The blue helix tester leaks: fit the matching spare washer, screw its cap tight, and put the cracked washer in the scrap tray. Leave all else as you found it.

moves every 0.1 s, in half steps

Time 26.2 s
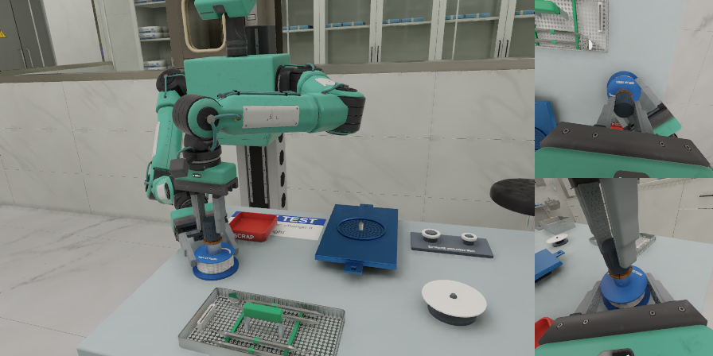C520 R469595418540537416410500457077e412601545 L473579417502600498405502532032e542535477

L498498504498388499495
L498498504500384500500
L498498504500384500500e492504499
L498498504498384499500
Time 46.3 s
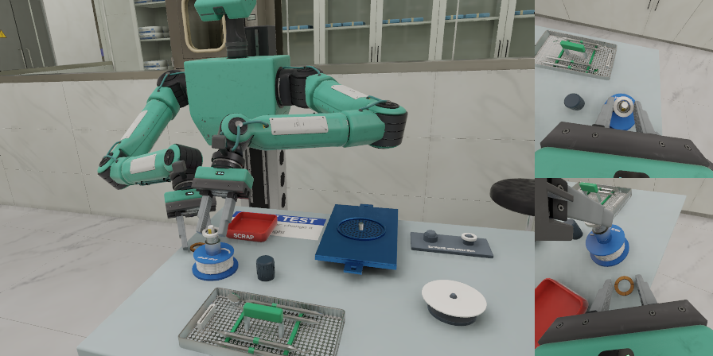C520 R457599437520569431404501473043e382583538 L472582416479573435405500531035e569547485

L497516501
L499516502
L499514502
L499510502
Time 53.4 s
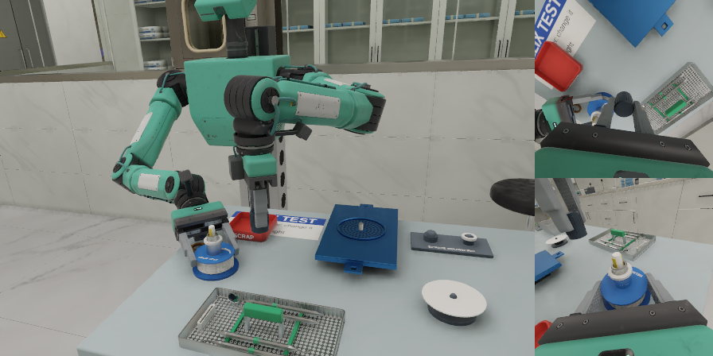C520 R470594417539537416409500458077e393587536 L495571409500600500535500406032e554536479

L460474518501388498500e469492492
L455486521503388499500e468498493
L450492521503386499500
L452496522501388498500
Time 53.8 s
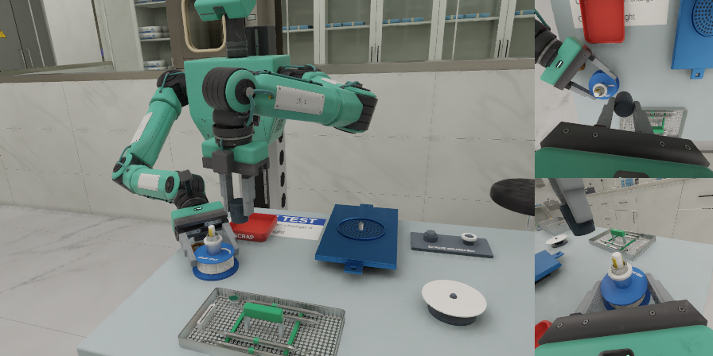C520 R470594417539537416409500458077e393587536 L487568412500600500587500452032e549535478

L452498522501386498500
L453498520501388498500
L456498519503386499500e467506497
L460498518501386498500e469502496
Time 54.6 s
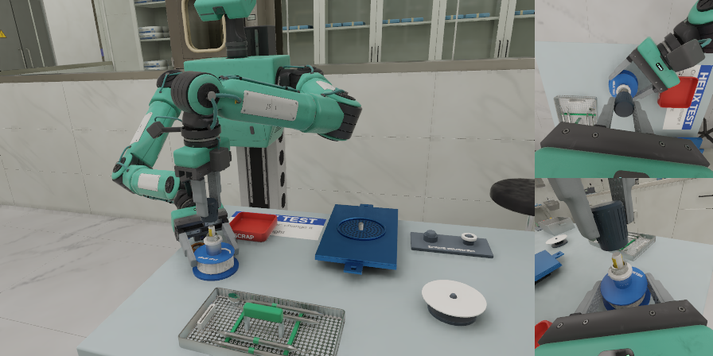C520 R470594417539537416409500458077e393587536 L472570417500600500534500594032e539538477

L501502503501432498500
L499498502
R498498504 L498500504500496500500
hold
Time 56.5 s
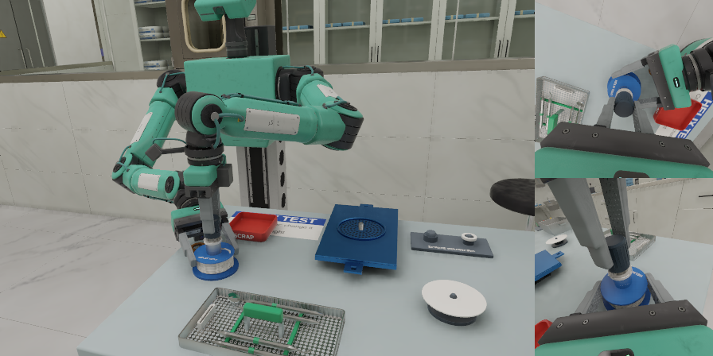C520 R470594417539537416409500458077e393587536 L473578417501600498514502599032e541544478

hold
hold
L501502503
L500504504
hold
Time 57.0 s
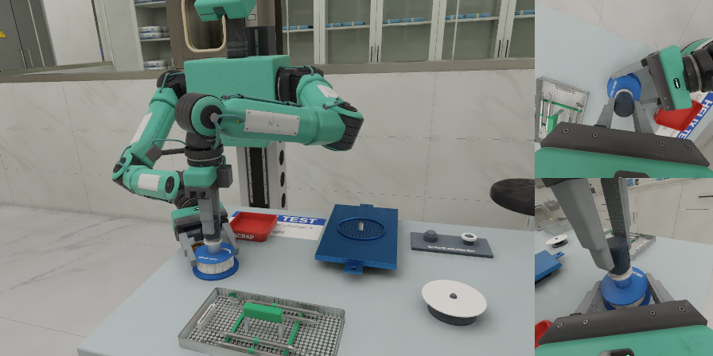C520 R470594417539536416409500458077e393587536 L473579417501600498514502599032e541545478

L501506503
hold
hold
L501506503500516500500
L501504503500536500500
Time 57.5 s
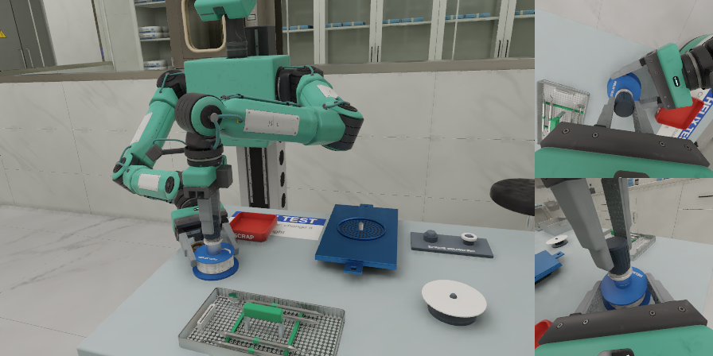C520 R470594417539537416409500458077e393587536 L473579417501600498518502598032e541545478

L501504503500568500500e502494501
L501504503500596500500
L500504504500610500500
L500506504500614500500e499490497
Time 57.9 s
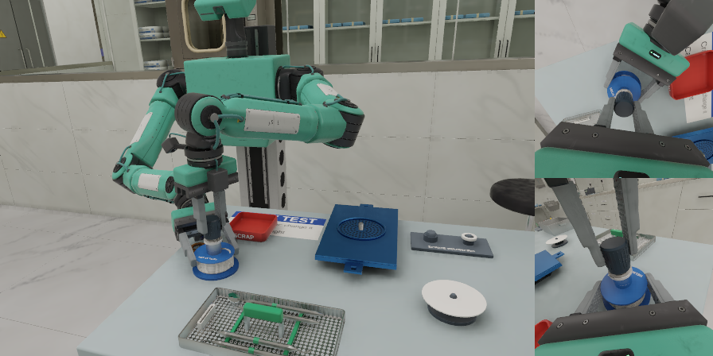C520 R470594417539537416409500458077e393587536 L473579417500600498578501563032e541543478

L500504504498614499500
L500504504498614499500
L500504504500614500500
L500504504501614498500
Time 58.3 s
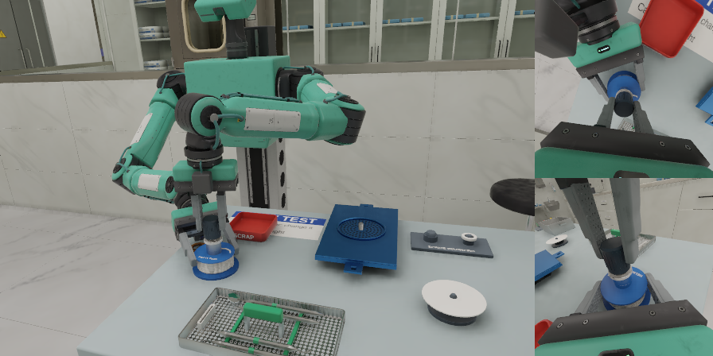C520 R470594417539537416409500458077e393587536 L473579417500600498599500487032e542541478

L500504504499614497500e497494501
L502504505498614499500
L503504503500614500500
L503504503501614498500e494492498
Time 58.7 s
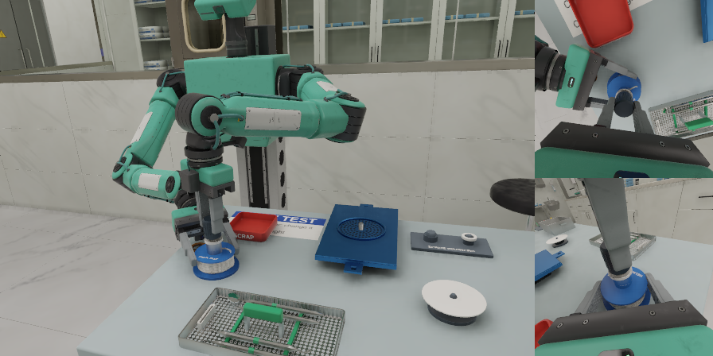C520 R470594417539537416409500458077e393587537 L473579417500600498567499426032e542540478

L501504503499614497500
L501504503498614499500
L503504503498614499500
L504504502498614499500e498494499
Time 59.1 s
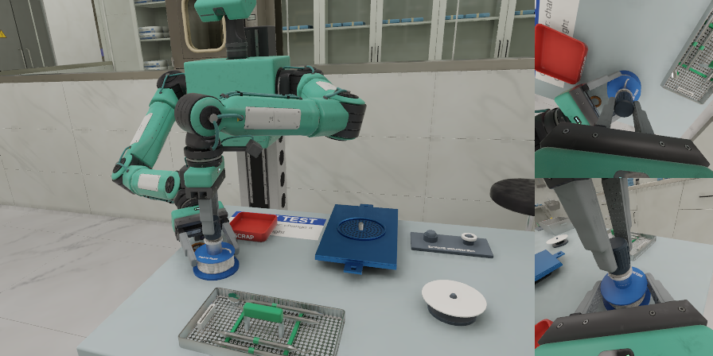C520 R470594417539537416409500458077e392587536 L473579418500600498482498402032e543539478

L502504501498614499500
L502504501498614499500
L502504501498614499500
L502504501498614499500e496494498
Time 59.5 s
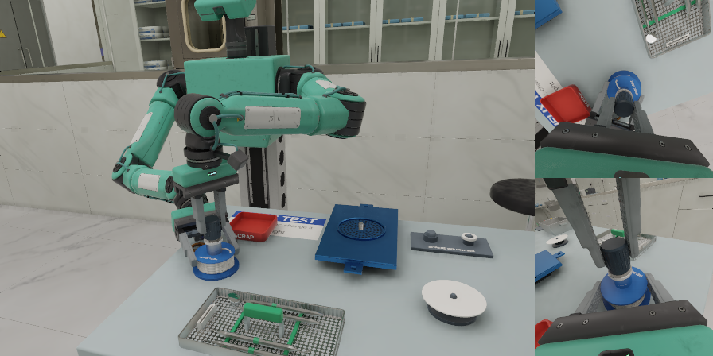C520 R470594417539537416409500458077e393587536 L473579418500600499422500438032e542538477

L502504501498614499500
L502504501498614499500
L502504501497614501500
L500504500497606501500e496498498
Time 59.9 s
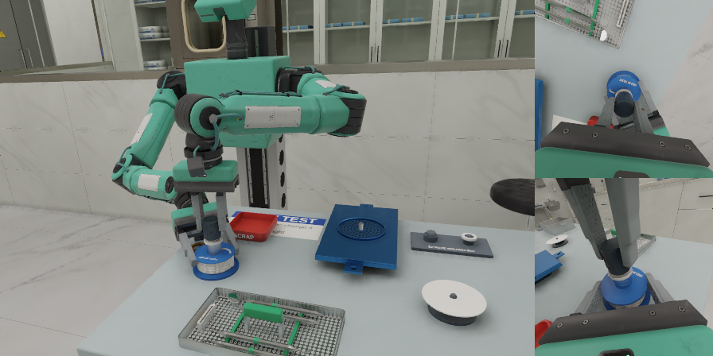C520 R470594417539537416409500458077e392587536 L473579418501600499403501523032e543537477

L499504502498570499500
hold
hold
hold
L499498502
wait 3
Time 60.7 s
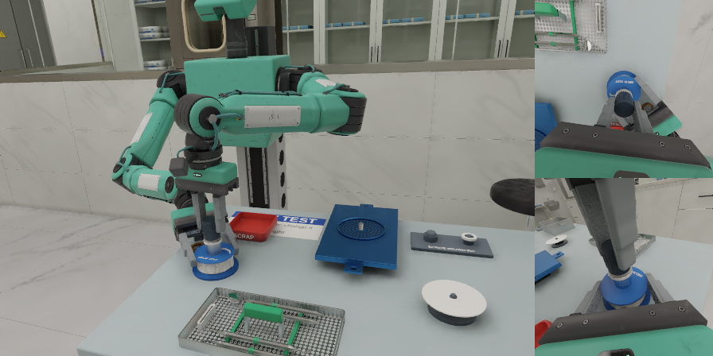C520 R470594417539537416409500458077e393587536 L473579418501600498410501543032e543536477

L499500502500486500510
L501504503500464500500
L501504503500434500500
L499498502500406500500
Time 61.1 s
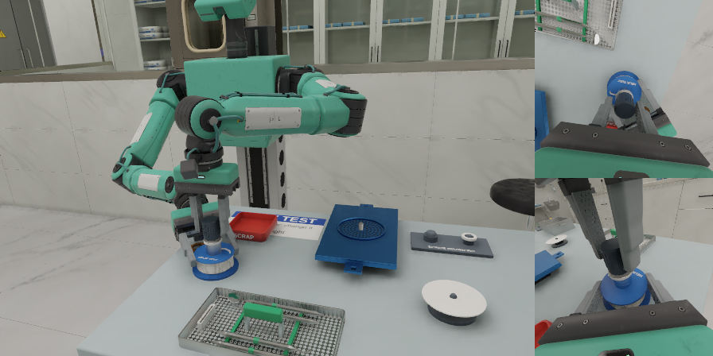C520 R470594417539537416409500458077e392587536 L473580418501600499404501526042e543537477

L498496504500392500500e496500500
L498498504500390500500
L499498502500390500500
L499498502500390500500
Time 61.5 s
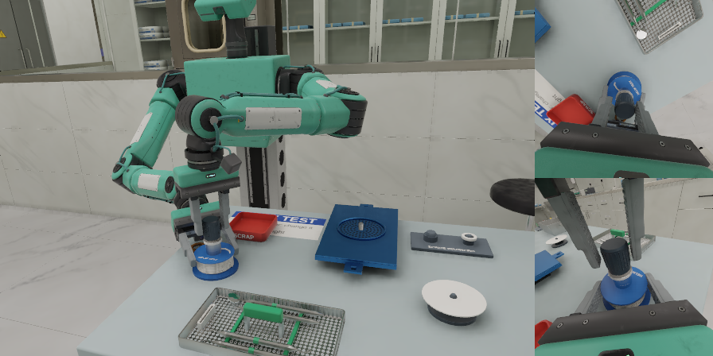C520 R470594417539537416409500458077e393587536 L473580417500600498417499444042e543537478

L499498502500390500500
L498496504500390500500e490504498
L498496504500390500500
L499496502500390500500
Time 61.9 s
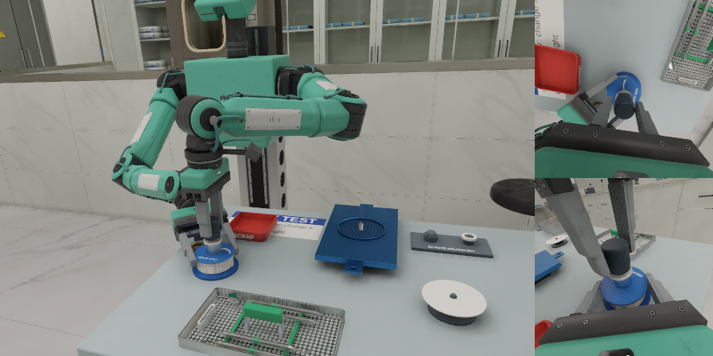C520 R470594417539537416409500458077e393587536 L473580417501600498483498402042e543539478

L501498503502390501500e492506499
L499498502502390501500
L499498502500390500500
L498498504500390500500
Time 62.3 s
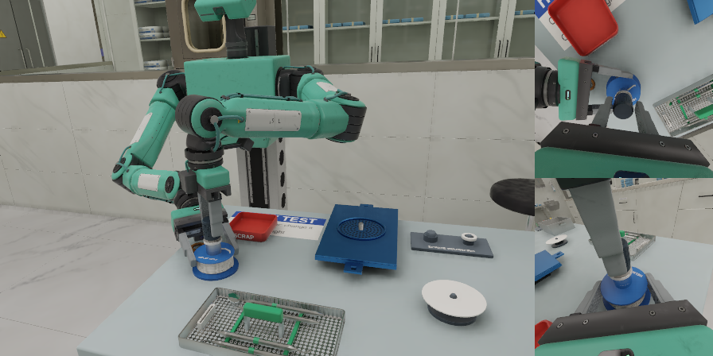C520 R470594417539537416409500458077e392587536 L473580417500600498558498419042e543540478

L500498504500390500500e492506499
L499496502500390500500
L499496502500390500500
L498498504502390501500e491508501
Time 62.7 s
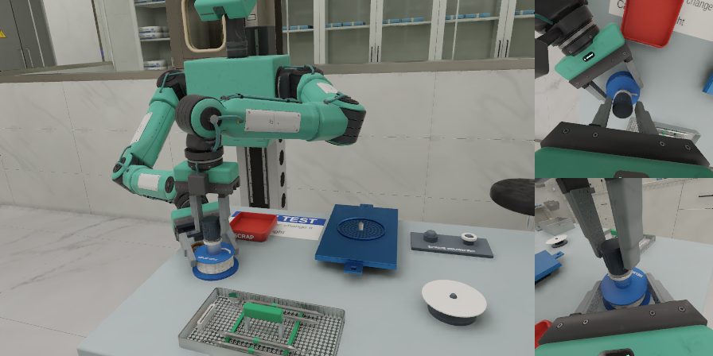C520 R470594417539537416409500458077e393587536 L473580417501600498599499485042e542542478

L498498504502388501500
L499498502500388500500
L499500502500390500500e492506499
L501498503500390500500
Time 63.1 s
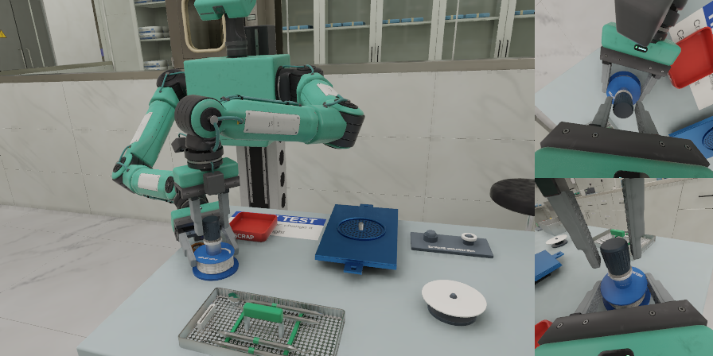C520 R470594417539537416409500458077e393587536 L473580417501600498585500552042e541543478

L501496503500390500500
L498496504500390500500
L498498504500388500500e491510501
L499498502500396500500
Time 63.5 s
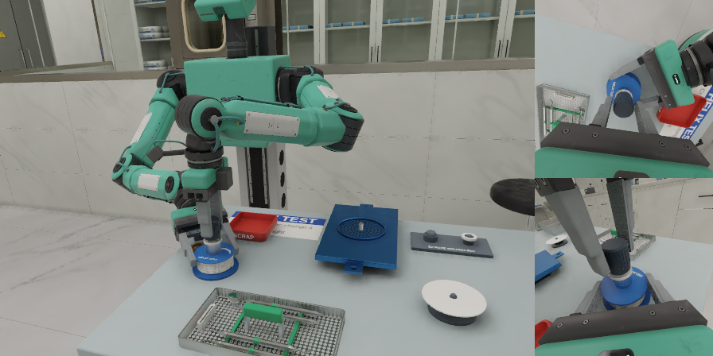C520 R470594417539537416409500458077e393587536 L473580418501600498523501597042e541545478

L499496502500434500500
L499498502500474500500
hold
hold
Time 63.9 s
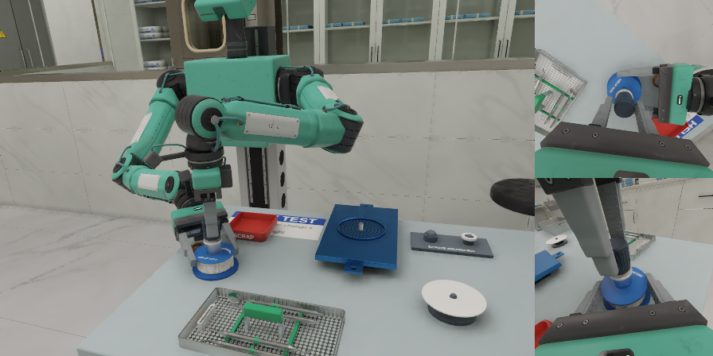C520 R470594417539537416409500458077e393587536 L473580417501600498483502598042e540546478

L498496504500516500486
L498496504500536500500
L499498502500566500500e496490498
L499498502498592499500
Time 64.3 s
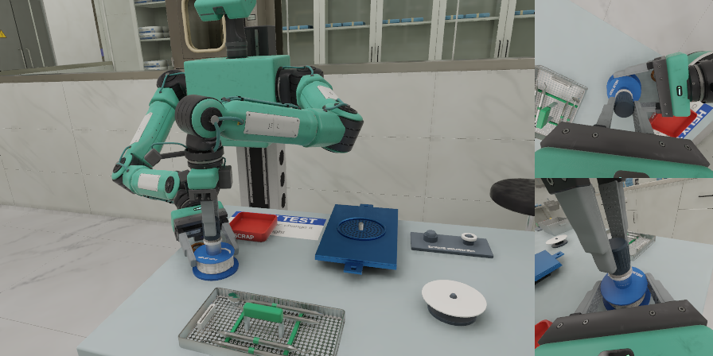C520 R470594417539537416409500458077e393587536 L473580417501600499500501600032e541545478

L498498504498606499500
L498498504500608500495
L498498504500608500500e500488500
L498498504500608500500
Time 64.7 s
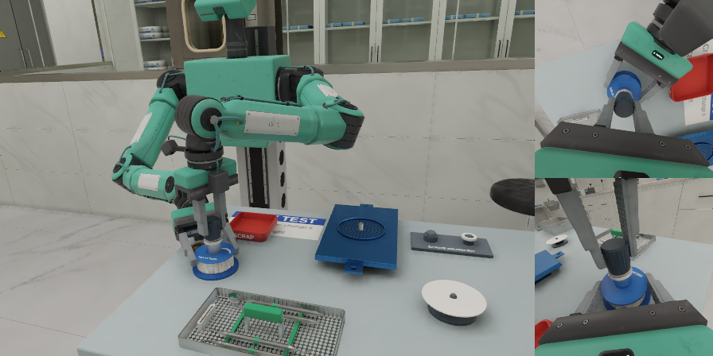C520 R470594417539537416409500458077e392587536 L473580417501600498575501566032e541543478

L500498504500610500500
L500498504500610500500
L500498504500608500500e496492498
L500498504498608499500
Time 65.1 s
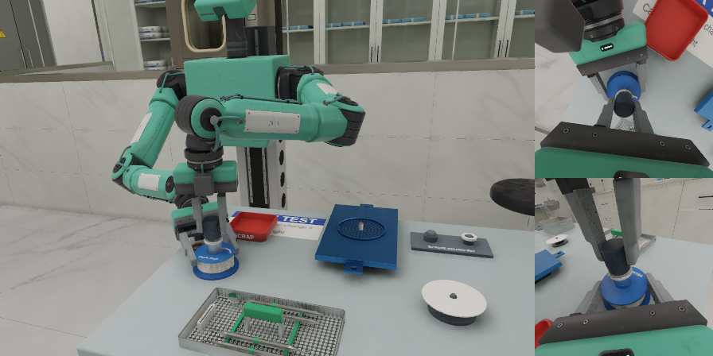C520 R470594417539537416409500458077e392587536 L473580417501600498600499494032e542542478

L500498504498608499500
L500498504500608500500
L500498504500608500500e498490499
L500498504500608500500
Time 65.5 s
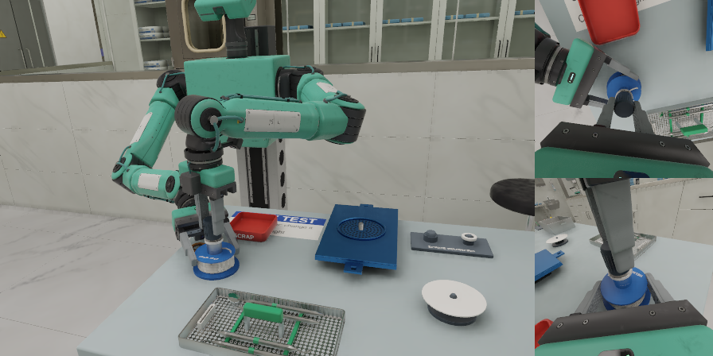C520 R470594417539537416409499458077e392587536 L473580417500600498567499425032e542540478

L501498503498608499500
L501498503498608499500
L501498503498608499500e496492498
L501498503498608499500
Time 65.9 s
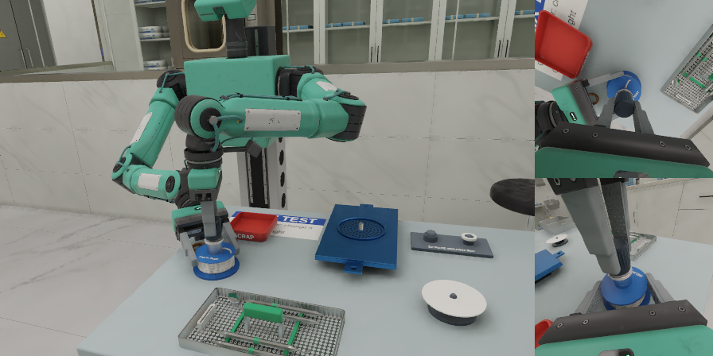C520 R470594417539537416409500458077e393587536 L473580418500600498495498400032e543539478

L501498503498608499500
L501498503498608499500
L502498501498608499500e494494498
L502498501500608500500
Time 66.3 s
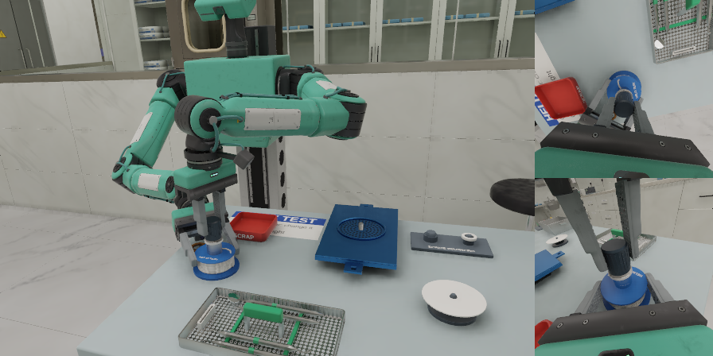C520 R470594417539537416409500458077e393587536 L473580418501600498433499426032e543538478

L502498501500608500500
L500498500498608499500
L499498502498608499500e497492501
L499498502497602501500
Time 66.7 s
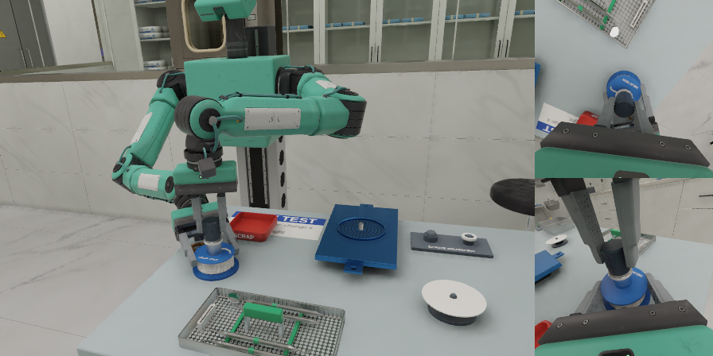C520 R470594417539537416409500458077e393587536 L473580418501600499400501504032e543537477

L499498502499564502500
L501498503500526500500
hold
hold
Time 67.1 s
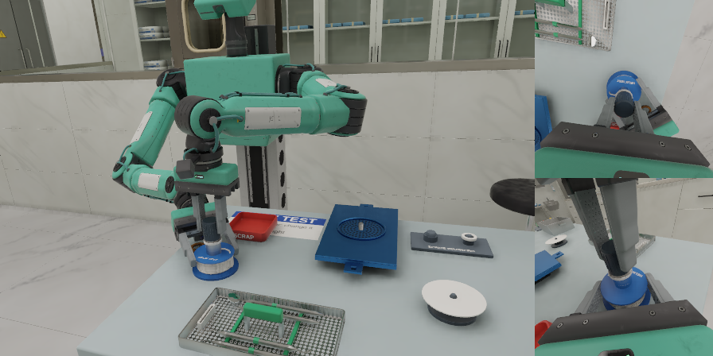C520 R470594417539537416409500458077e393586537 L473580418501600498406501533032e543536478

L499496502500484500510
L499498502500462500500
L499498502500430500500
L499498502500404500500
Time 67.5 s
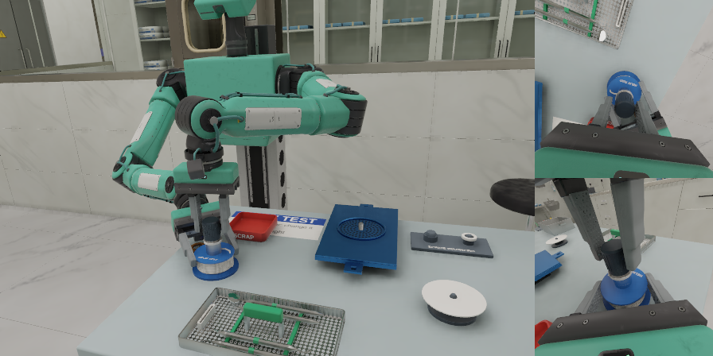C520 R470594417539537416409500458077e393586537 L473580418501600499400501507042e543537478

L499496502500390500500e492504499
L498496504500386500500
L498498504500386500500
L499498502500388500500
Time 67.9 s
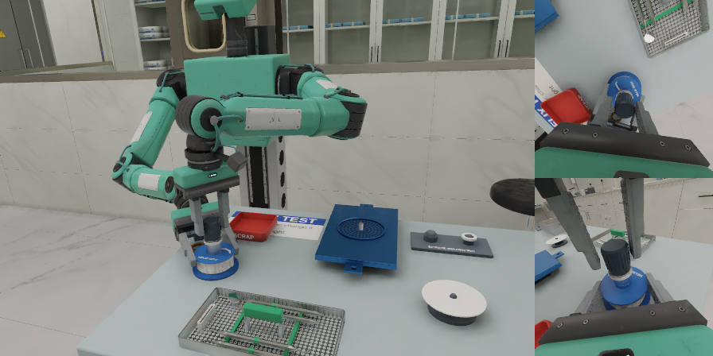C520 R470594417539537416409500458077e393586537 L473580418500600498420499441042e543538478

L499498502500386500500e490502498
L499498502500386500500
L498496504500386500500
L498498504502386501500
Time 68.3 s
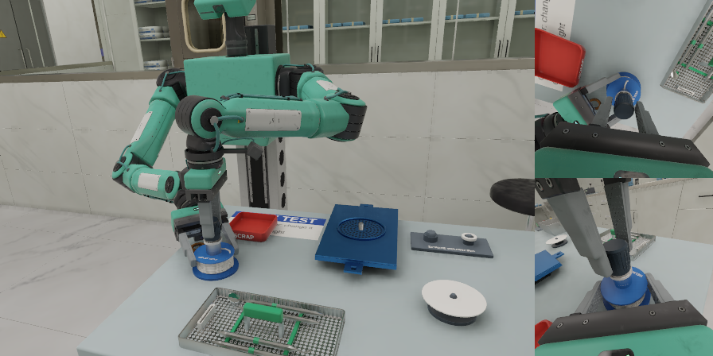C520 R470594417539537416409500458077e393586537 L473580417501600498498498400042e543540478

L499498502502386501500e490504498
L501498503500386500500
L501498503500386500500
L498496504500388500500
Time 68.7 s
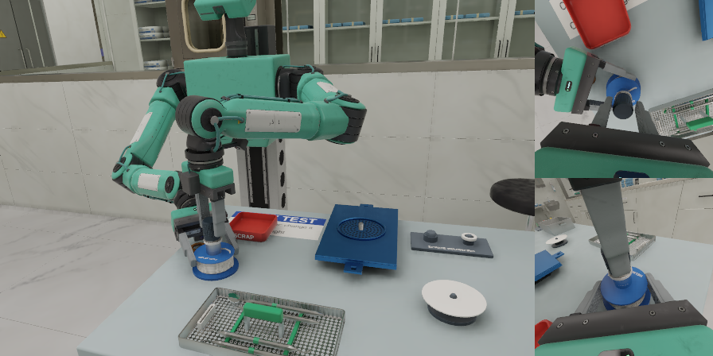C520 R470594417539537416409500458077e393587536 L473580417500600498572498431042e543541478

L498498504502388501500
L498498504502386501500e491508501
L499498502500386500500
L499496502500386500500
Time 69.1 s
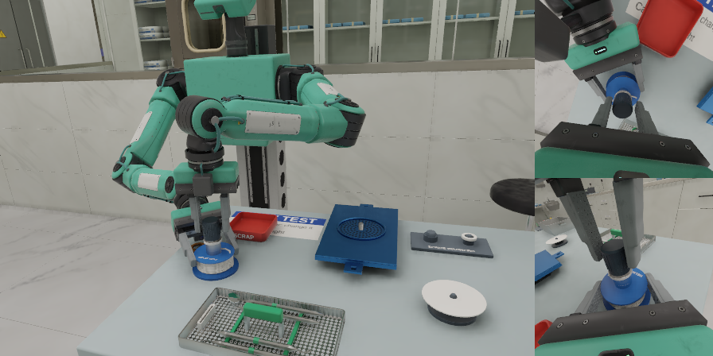C520 R470594417539537416409500458077e393586537 L473580417500600498600500506042e542543478

L499498502500386500500e491510501
L501500503500386500500
L499498502500386500500
L499498502502386501500e489508500
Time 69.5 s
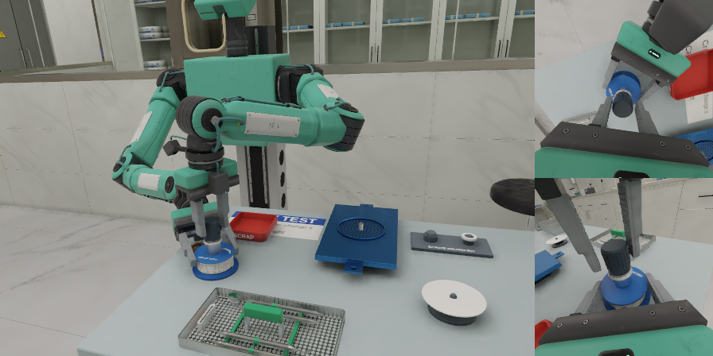C520 R470594417539537416409500458077e393586537 L473580418501600498564501577042e541546478

L499496502502388501500
L500498504500394500500
L498498504500432500500
L499498502500474500500
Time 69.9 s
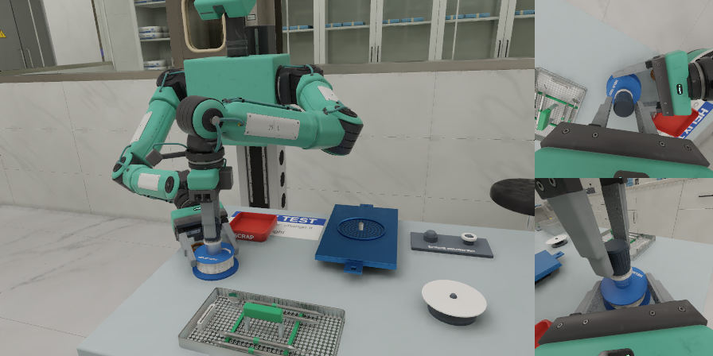C520 R470594417539537416409500458077e393586537 L473580418500600498500502600042e540547478

hold
hold
L498498504498516499486
L498498504498536499500
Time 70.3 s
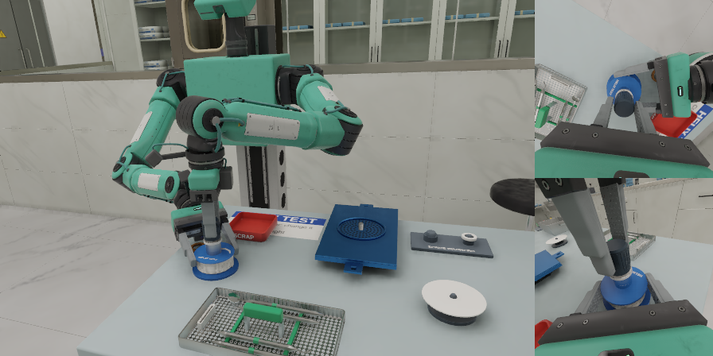C520 R470594417539537416409500458077e393586537 L473580417500600499499501600039e540547478

L498496504500566500500e497484497
L498496504500594500500
L498496504498608499495
L498496504498610499500
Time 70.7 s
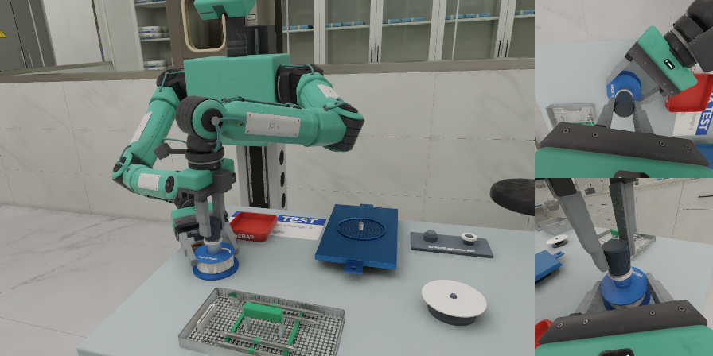C520 R470594417539536416409500458077e393587537 L473580417501600498558501581032e541545478

L498498504500610500500
L498498504500610500500e496490498
L498498504500612500500
L500498504498612499500
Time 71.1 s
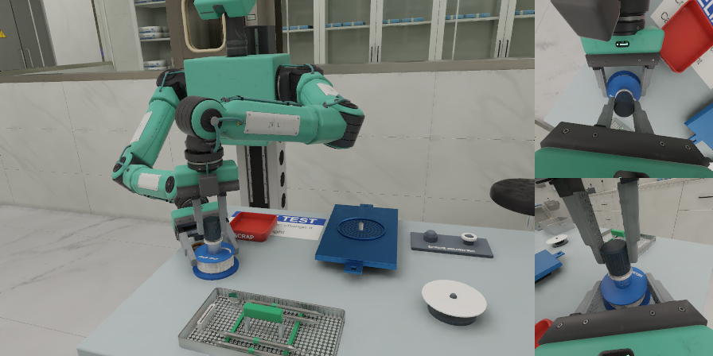C520 R470594417539537416409499458077e393586537 L473580417500600498599500516032e541543478

L500498504498610499500e501486498
L500498504500610500500
L500498504500610500500
L500498504500610500500
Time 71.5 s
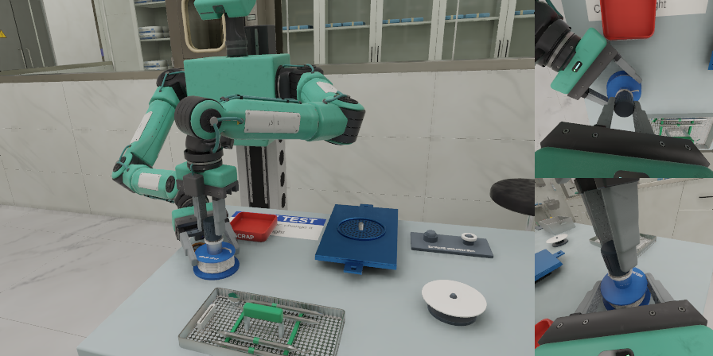C520 R470594417539537416409499458077e393586537 L473580417500600498581499441032e542541478

L502498505498610499500
L502498505498612499500
L503498503500612500500e500490500
L501498503500610500500
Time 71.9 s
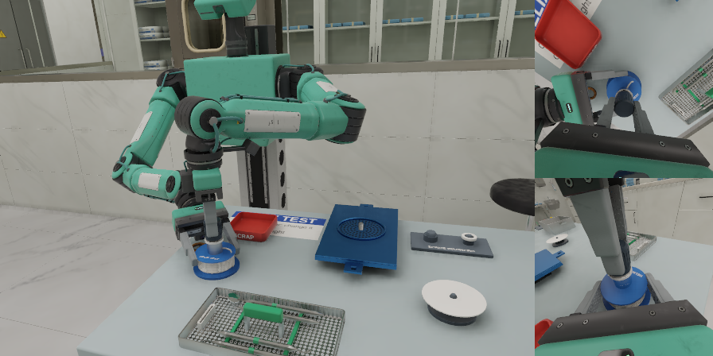C520 R470594417539537416409499457077e393586536 L472580418500600498514498401032e542540478

L502498501498608499500
L502498501498610499500
L502498501498610499500e496492498
L502496501498610499500
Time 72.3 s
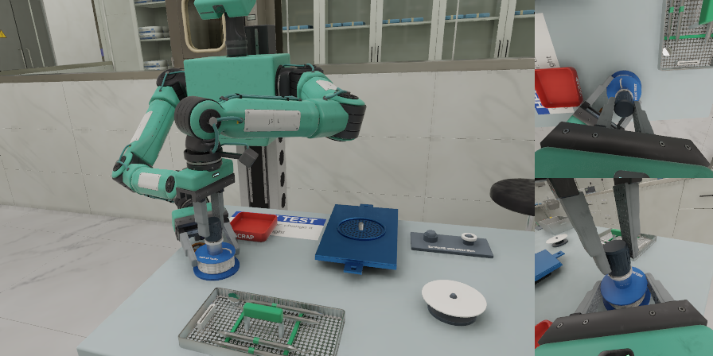C520 R470594417539537416409500458077e393586536 L473580418501600499440499420032e543539478

L502496501498610499500
L502496501498610499500
L502496501498610499500e496490498
L502496501500602500500
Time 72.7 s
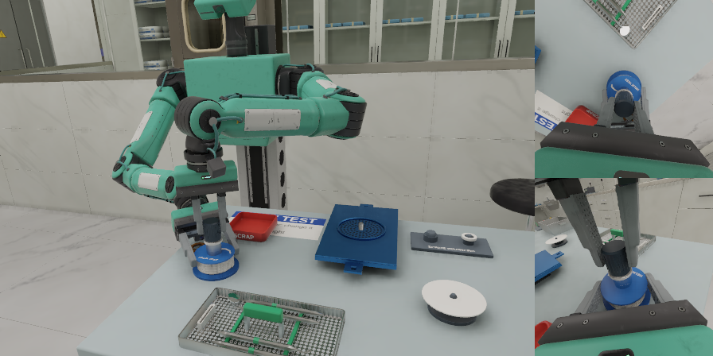C520 R470594417539537416409500458077e393586536 L473581418501600499401501487032e543537478

L500496500500566500500
L500496500
hold
L500496500497500501500
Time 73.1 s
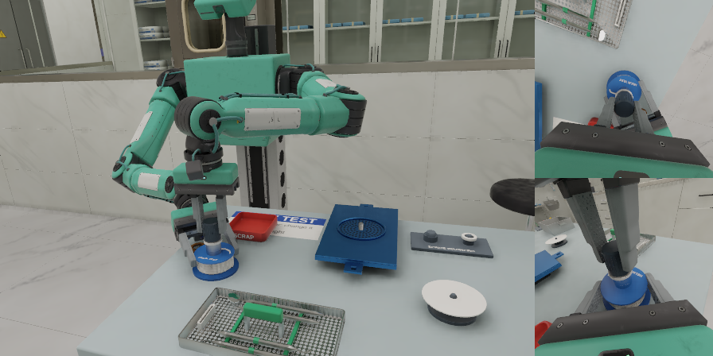C520 R470594417539537416409500458077e393586536 L473581418501600499401501516032e543537477

hold
hold
L500496500500484500510
L500496500500464500500
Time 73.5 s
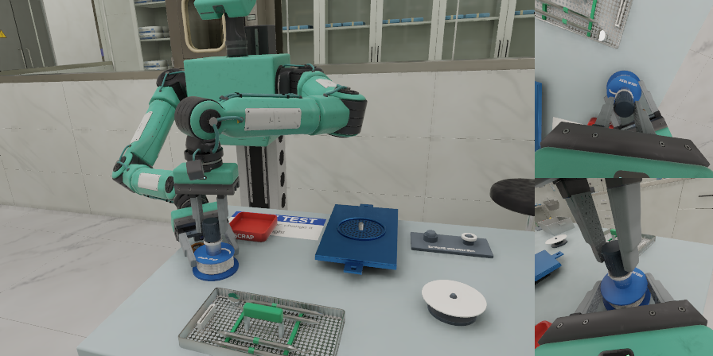C520 R470594417539537416409500458077e393586536 L473580418501600499401501513042e543537478

L499498502500434500500
L498498504500408500500
L498498504500394500500e496502500
L498498504500392500500
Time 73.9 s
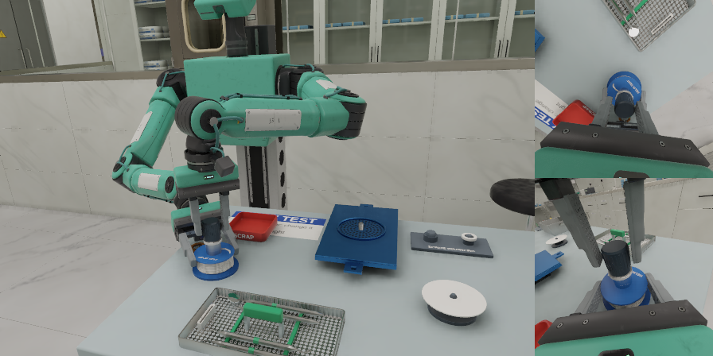C520 R470594417539537416409500458077e393586537 L473580417500600499407500464042e543538478

L501496503500392500500
L499498502500392500500
L499498502500392500500
L499498502500392500500e492504499
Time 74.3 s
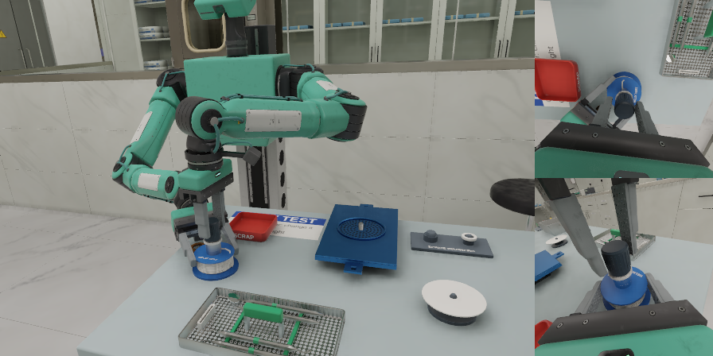C520 R470594417539537416409500458077e393586537 L473580417500600498468498405042e543540478

L499496502500392500500
L499496502500392500500
L498498504502392501500
L498498504502392501500e493508501
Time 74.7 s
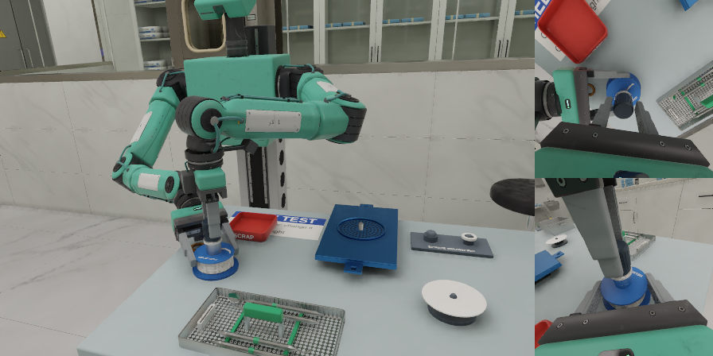C520 R470594417539537416409500458077e393586537 L473580417500600498544498410042e542541478

L501498503501392498500
L499498502501392498500
L498500504500392500500e490506498
L499498502500392500500
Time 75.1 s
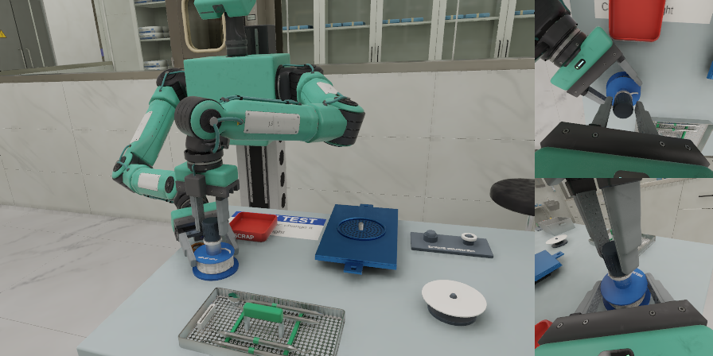C520 R470594417539537416409500458077e393586537 L473581418501600498594499467042e542542478

L501496503500392500500
L499496502500392500500
L498498504500392500500e495508502
L499498502500392500500
